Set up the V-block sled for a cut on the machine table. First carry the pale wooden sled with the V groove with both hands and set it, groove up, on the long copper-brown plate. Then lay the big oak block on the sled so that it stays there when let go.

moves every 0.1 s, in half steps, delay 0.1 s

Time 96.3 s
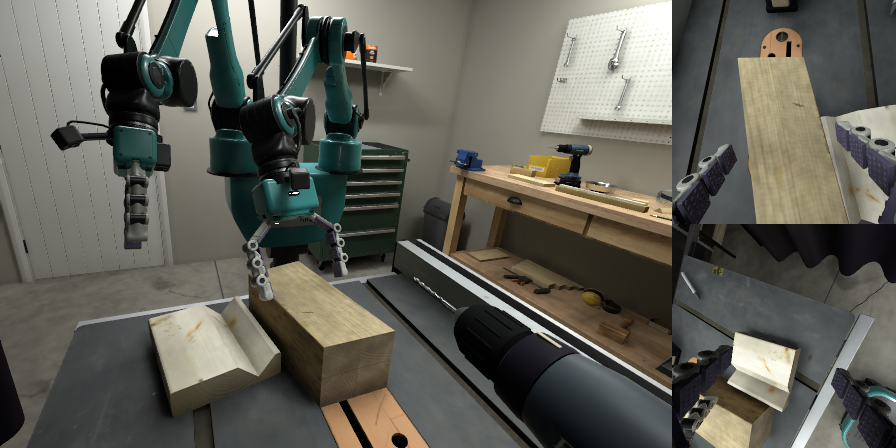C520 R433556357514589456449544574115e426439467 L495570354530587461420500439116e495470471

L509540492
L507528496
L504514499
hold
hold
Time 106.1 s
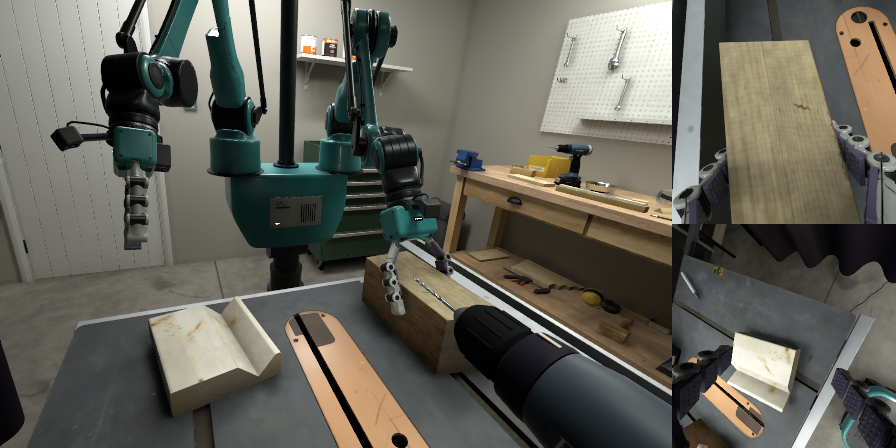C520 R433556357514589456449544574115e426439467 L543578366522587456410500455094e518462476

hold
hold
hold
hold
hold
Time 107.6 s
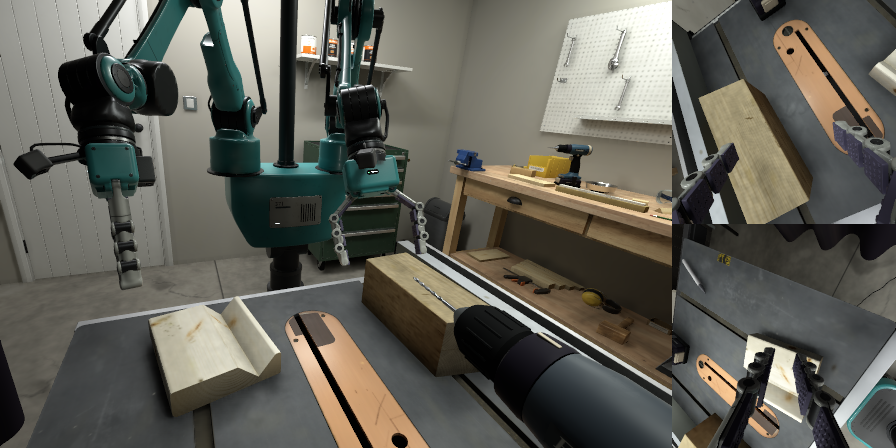C520 R438561343526589464449545574026e425447454 L521560367520587456402520495104e510452485

R516530461507492483500 L370516487519586459460
R513532470505492485500 L369518488519586459460
R511532477503492489500 L372524485518580463460
R509530484502494490500 L382534485516572467476
R506528489502496493500 L405542483513558472500
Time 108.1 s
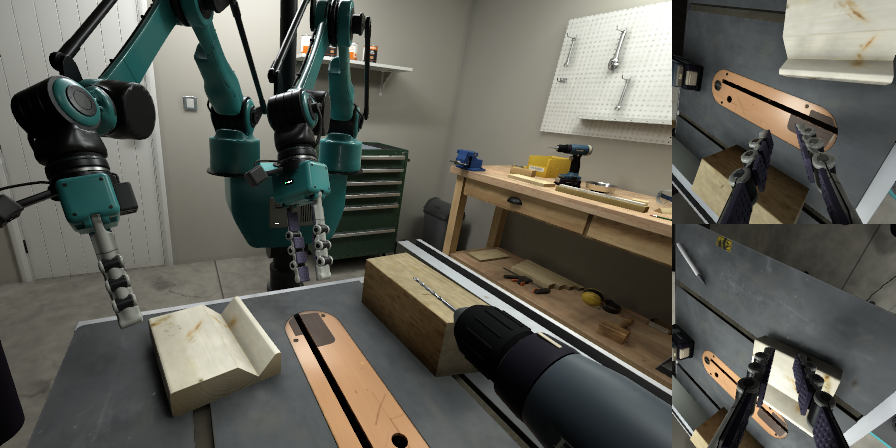C520 R441568335538588470450547573026e423458443 L493565363519588457428543555028e498457481

R505524493500498494500 L430544485510542481500
R503516497500498497500 L455534489505526488500
R503506500 L478520496
hold
hold
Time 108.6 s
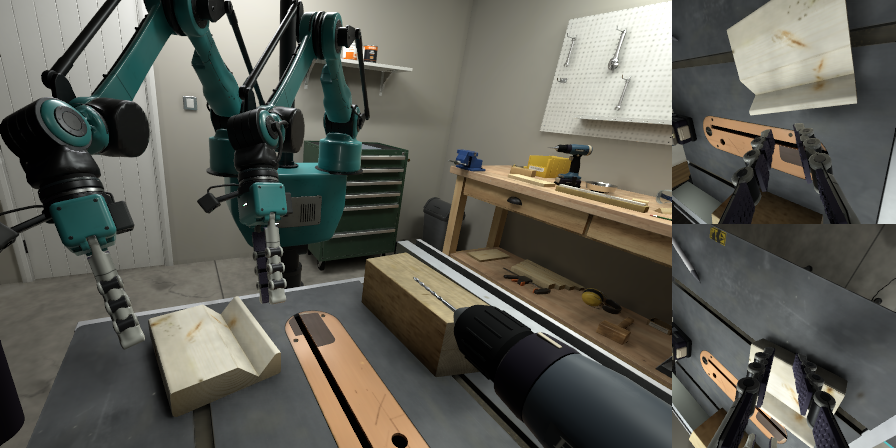C520 R442573333542586472450548572026e422463439 L480573360520588457450547573027e491465475

hold
hold
R501520501 L501520501500500503500
R503544503 L499542501
R505560506 L496558498500502503500
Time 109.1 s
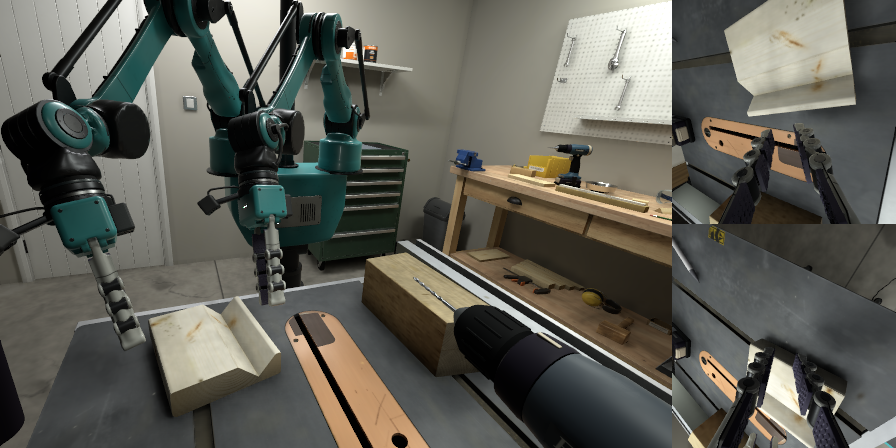C520 R442575333542586472450548572026e422464439 L480575361519588457449546573027e491466475

R509556508497502500500 L490556495
R516536515 L484538491
R522516518 L479516492499500501500
R517502517 L483500493
R511494509 L492494497
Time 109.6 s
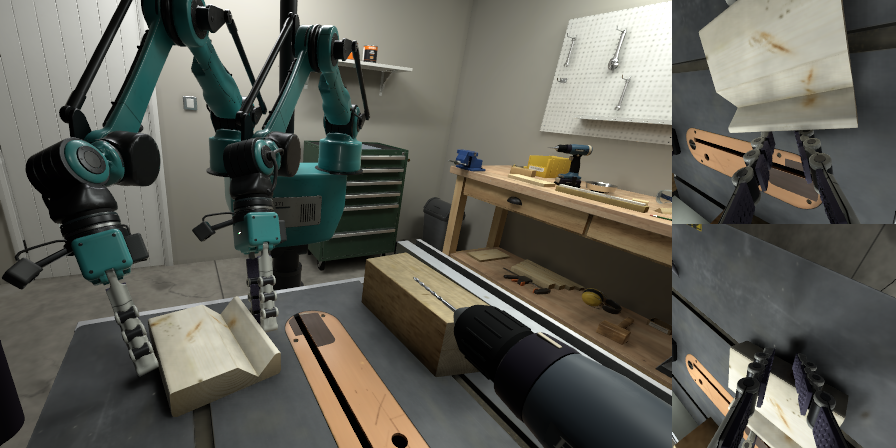C520 R444584335541586470451549572026e423468436 L478584359518588456449546573027e489473471

R509486508 L493486498
R508474506503498500497 L493474498
R509460508 L494458500
R509448508 L493448501
R509448508500498497490 L494448500
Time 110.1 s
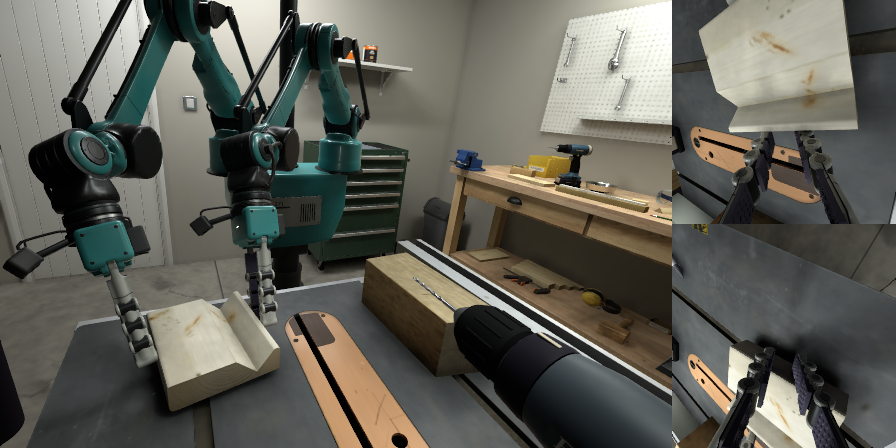C520 R444580335540587470450548572024e423465438 L478580358519588457449546573027e489471472

R509454508500498497505 L494454500
R509470508500498497509 L493468498
R509482508 L493480498
hold
hold
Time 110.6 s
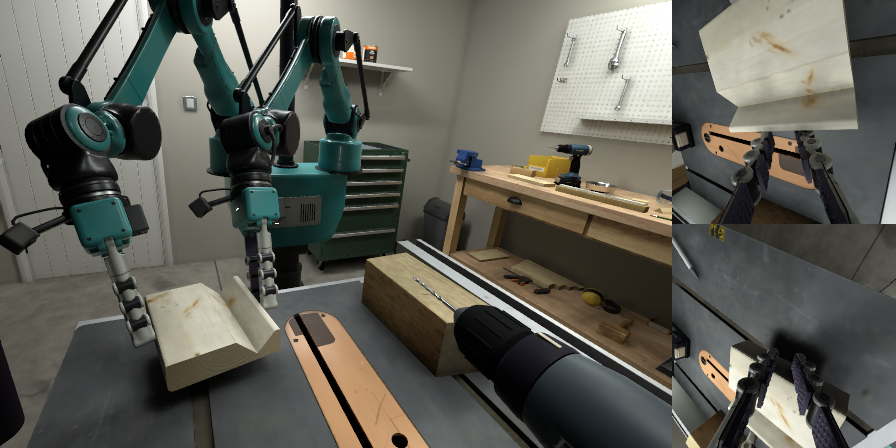C520 R444574335540586469451549572024e423462440 L478574359519588457450546573027e490468474

hold
hold
hold
R525488504 L512488495
R547482501503498497500 L535482491497504503500
R580482496503502497500 L569480484497506503500
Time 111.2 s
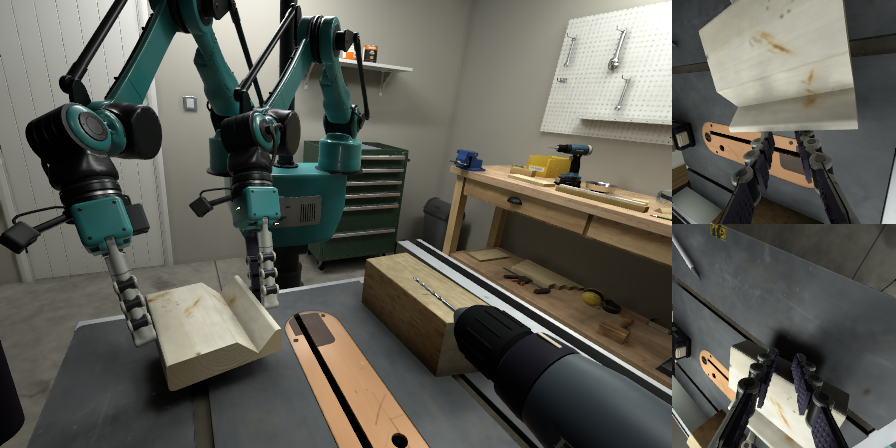C520 R445574335540586469451549572024e424462440 L479574358519588457450546573027e490468474

R604486493501504499500 L595484480497508503500
R621490491501506499500 L612490475497508503500
R627492492501508499500 L618494473497510503500
R629494492500508497500 L622494472497512503500
R628496493500508497500 L621496473497512503500
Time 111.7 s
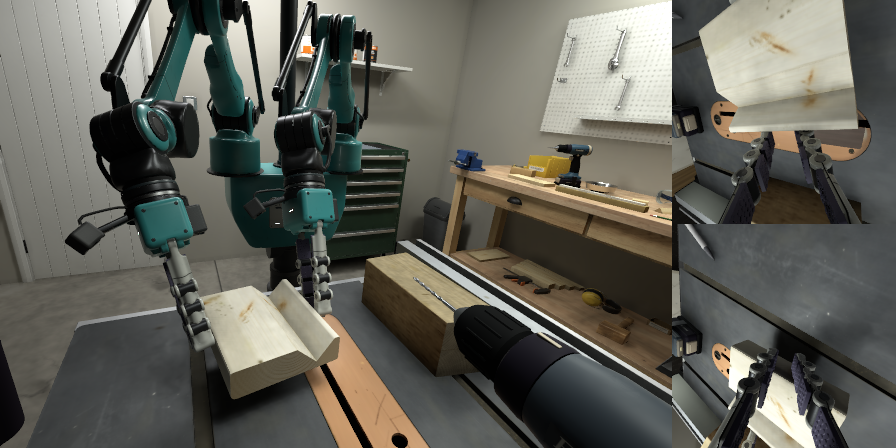C520 R466572332538587468454548575024e433462440 L501573354516589456454546576027e500466473

R625506493500506497500 L619506474497510503500
R619518493500506497500 L608520477497508503500
R595538496 L583538479499506501500
R568550498500502497500 L555550486
R540552502 L524550494
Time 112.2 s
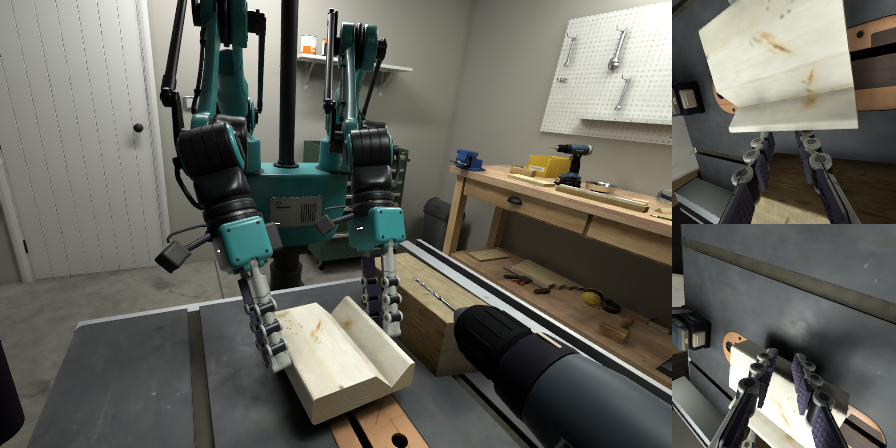C520 R488577330536586465459548577024e444467438 L524578349513589456458545579027e512471469

R521542505 L504540499497502503500
R511524506 L499522501
R505508506501498499500 L499508501
R501500501 L501500504
R497498500 L508498506
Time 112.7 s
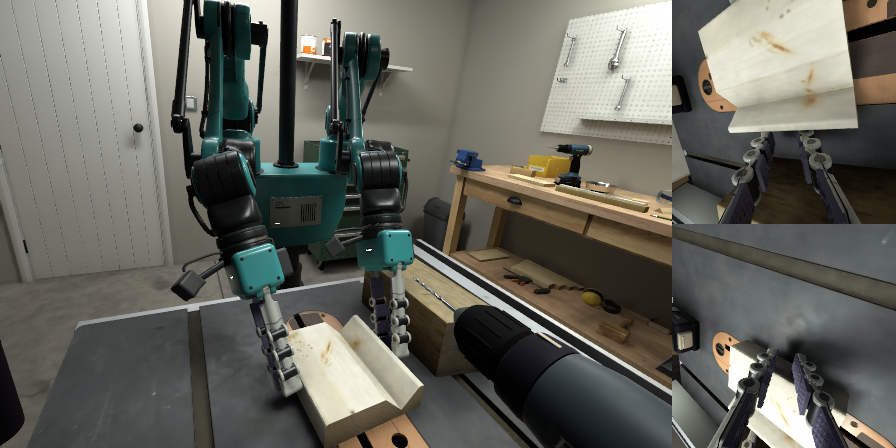C520 R491584329537586465460549577024e446473435 L527584348512588455459546579027e514476467

R495494497 L509494508
R493490498 L511488506
R496488501
hold
hold
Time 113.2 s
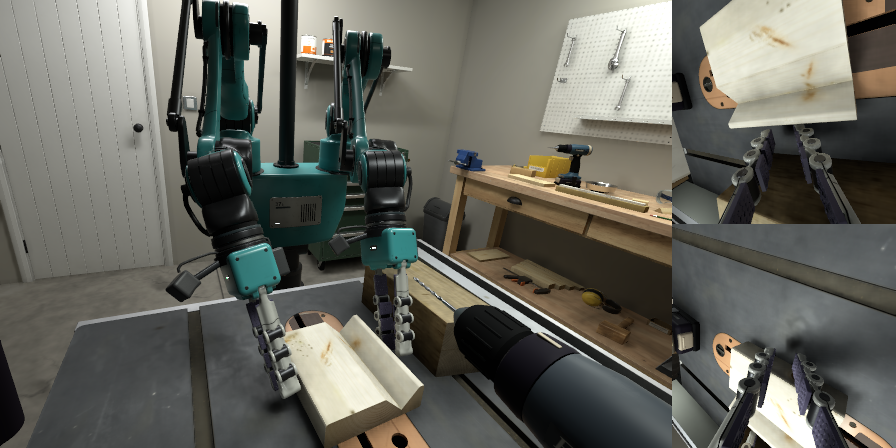C520 R490584329537586466459548577025e446473435 L528584349512588455458546579027e515475467

hold
R501470501 L501474501
R499440501 L501448504500498500540
R494400502499500501500 L505416509497488505540
R481378503497500505540 L508402515494472511540
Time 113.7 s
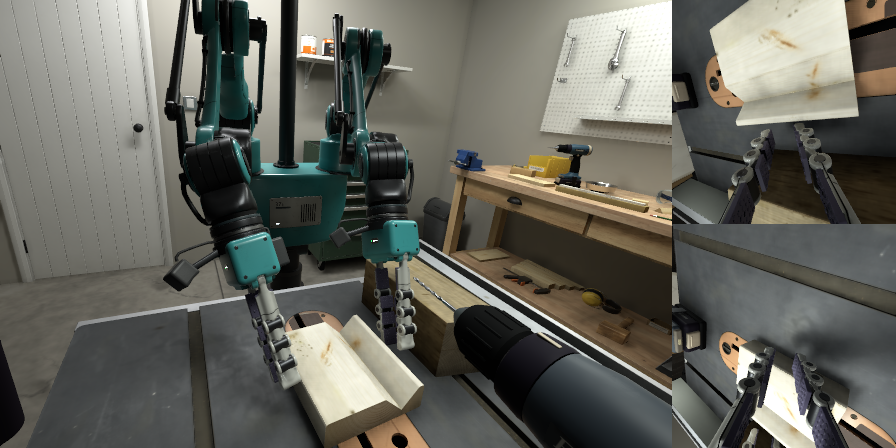C520 R489578328537586466459548578025e445471436 L528579349512588455458546578029e515473468

R452376503494502511540 L513406521490452522540
R418394501491504514540 L517422528487434528540
R384428499489508518540 L522444537485422535540
R364460498489512518540 L526460541484418536500
R361482498491512516540 L528474547482416537500
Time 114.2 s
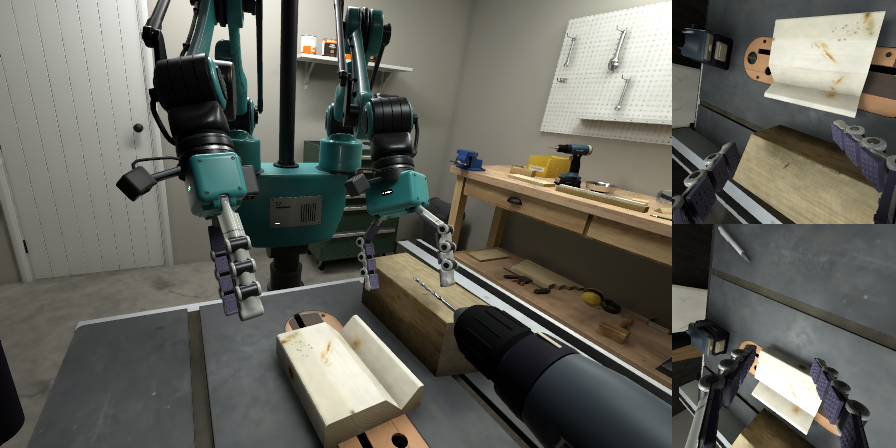C520 R474557328528587461457548576074e440457446 L531563354515587453423540550116e514461476

R370492498492512515534 L531484547481416536500
R392496499495512512500 L531492550479418537500
R418496501498510510500 L532498551479420537500
R450496501 L532506551481426536500
L530512548483432532500
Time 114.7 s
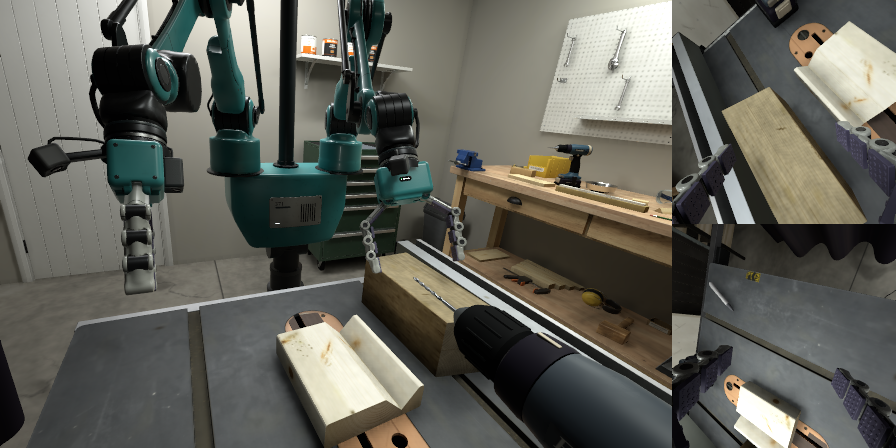C520 R450556327517588455459548578116e432453449 L538561364521585451402518490116e515454483

L522522537486444526500
R500496503499500501500 L514526525489456521500
L509520513492474512500
hold
hold
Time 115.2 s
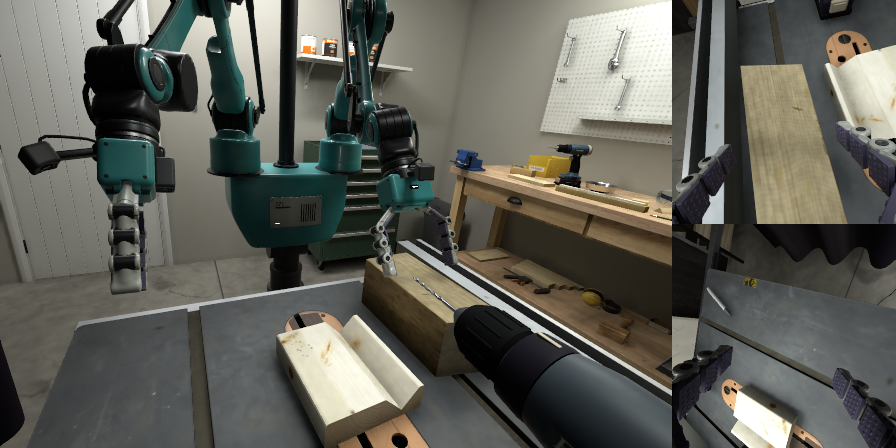C520 R448556327516588455459548578116e432452449 L541566370524584451410500456116e516453484

hold
hold
L503520497
L505542490
L509556486
L509556486501500499500
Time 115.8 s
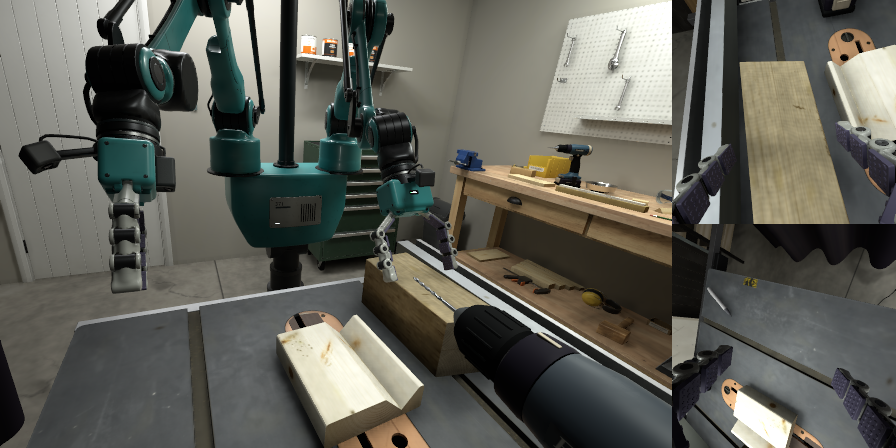C520 R448556327516588455459548578116e432452449 L542570369524584451410500455116e517457480

L508544491
L505532493
L503516497
hold
hold
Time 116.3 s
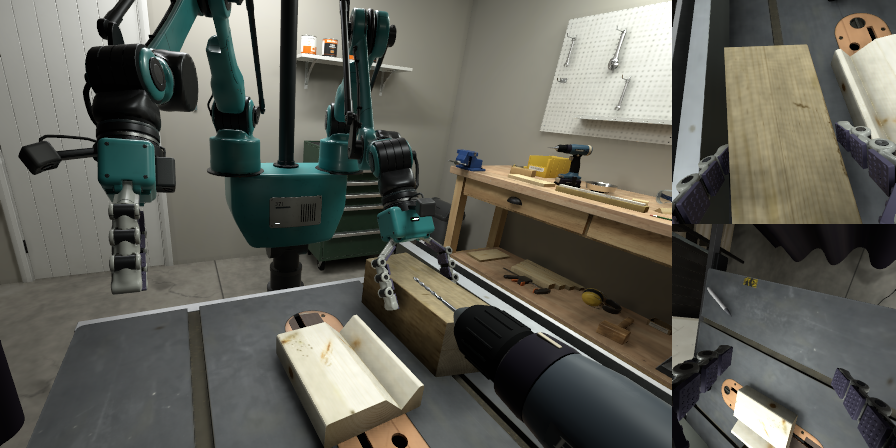C520 R449556327516588455459548578116e432452449 L543579366525584451410501455116e518462476

L500498503501500501460
L500496503500500500460
L500496503500500500460
L501496501500500500460
L503498503499500501460
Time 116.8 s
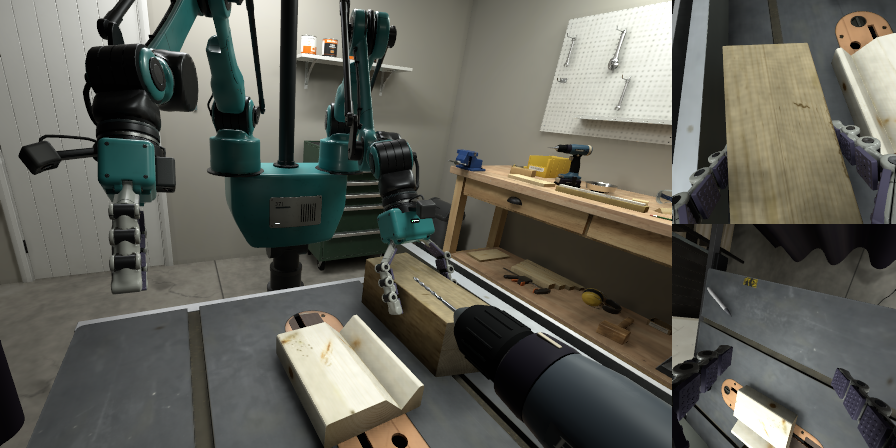C520 R449556327516588455459548578116e432452449 L543579366525584452410501455095e518462476

L501498501499500501490
L501496501499500501490
L501490501500500500490
L501480501
L501460501
L501438504
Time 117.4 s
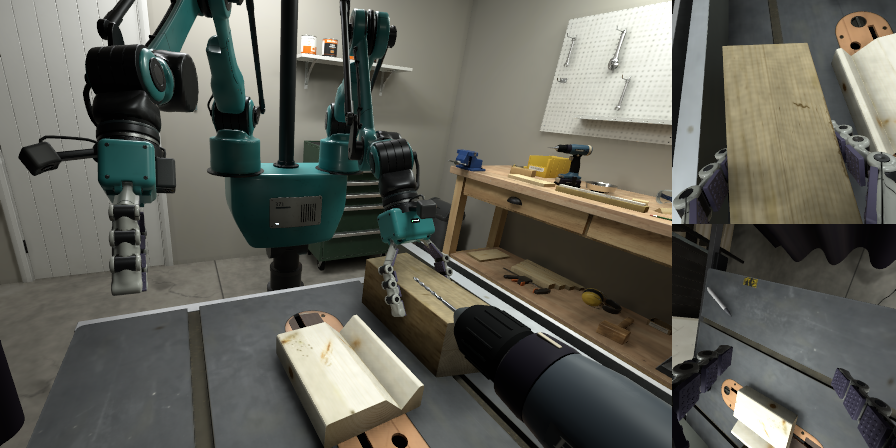C520 R449557327516588455459548578116e432452449 L543578366524584452411501455094e518462476

L498422507
L498412510
L498422507
L500440506
L500464503
